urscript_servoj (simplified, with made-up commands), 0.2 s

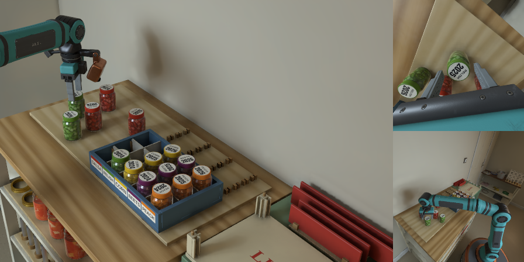R joints -44 13 85 0 81 72, 584 511 105, 0 0 -100, 46 89 0, 68. Camera 371 -1114 946, 32 79 -53, 93 -36 3
servoj([-0.7743, 0.2287, 1.4910, -0.0021, 1.4206, 1.2515])
rq_move(97)

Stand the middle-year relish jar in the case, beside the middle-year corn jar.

servoj([-0.7743, 0.2295, 1.5116, -0.0023, 1.3978, 1.2517])
